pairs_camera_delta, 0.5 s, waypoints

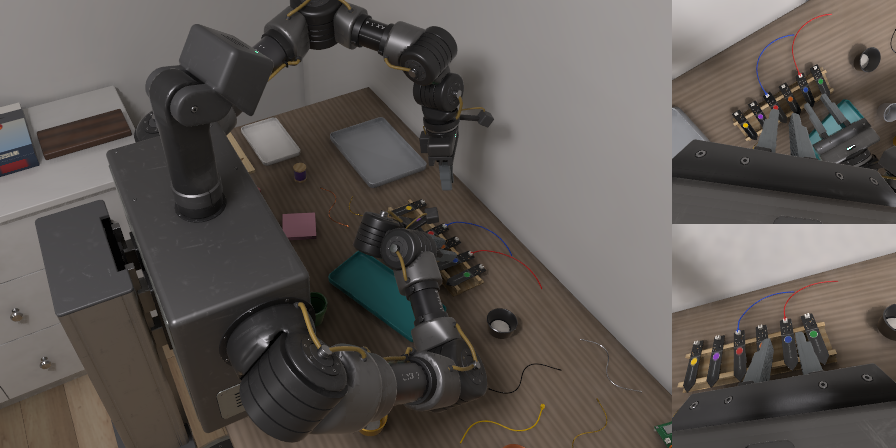R 227 53 1360, 73 16 67, 44 64 -63, 33. L 231 -89 1347, 18 79 59, -25 62 -75, 16. Base. Camera 1075, -1 -70 -71

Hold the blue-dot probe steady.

R: position x=+0 y=+0 z=+0 rotation rx=+0.0 ry=-0.1 rz=+0.0 | L: position x=+65 y=+87 z=+31 rotation rx=+2.3 ry=-33.2 rz=-12.0 | base forward=+0 left=+0 turn_left=+0.0
